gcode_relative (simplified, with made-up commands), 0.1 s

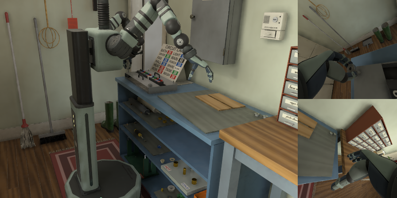R 342 -538 248, 0 0 -100, 77 -64 0, 81, tips 13 -10 103, 18 89 104, 3 90 105, -11 90 102. L 384 463 95, 0 0 -100, 56 -83 0, 20, tips 14 -20 104, 21 -53 106, 6 -53 105, -8 -36 47. Base. Camera -420 -1484 566, 43 84 -33, 89 -46 1

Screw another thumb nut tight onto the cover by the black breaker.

T2 G91 G1 X0.9 Y-1.1 Z0.6 A0.0 B0.0 C0.0 S5.4
